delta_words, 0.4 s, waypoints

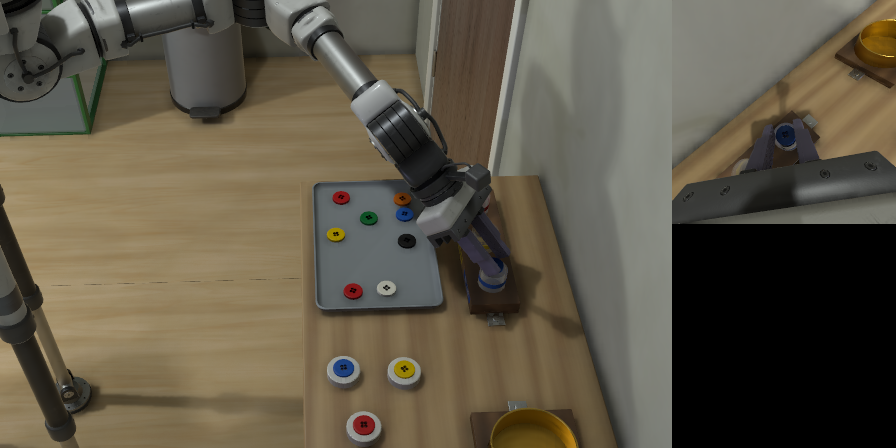R 219 902 814, 61 71 -34, -49 0 -87, 27. Base. Camera 975, 0 72 70, 100 0 0

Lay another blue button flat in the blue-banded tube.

R right 2 down 5 open 14
